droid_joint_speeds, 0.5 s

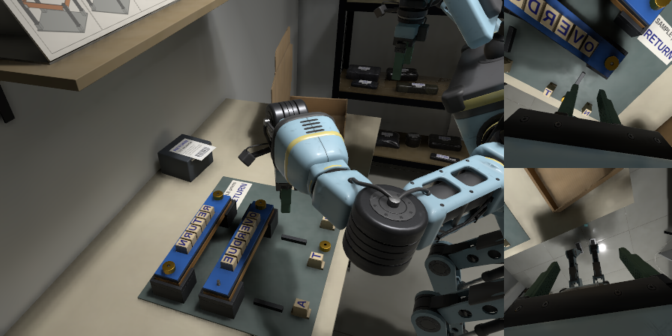R joints 151 34 -81 120 -56 99 -89, 348 -111 275, 0 0 -100, 0 -100 0, 110. L joints 133 67 -95 112 95 -93 -106, 470 354 112, 1 0 -100, 49 -87 0, 36. Torso joints 341. Base. Camera 174 972 694, 43 -69 -58, -87 -49 -4

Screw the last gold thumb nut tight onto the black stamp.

[0.00, 0.00, 0.00, 0.00, 0.00, 0.00, 0.00, 0.00, 0.01, 0.32, 0.01, 0.50, 0.01, -0.02, 2.13, 0.67, 0.001, 0.000, 0.000, 0.000]
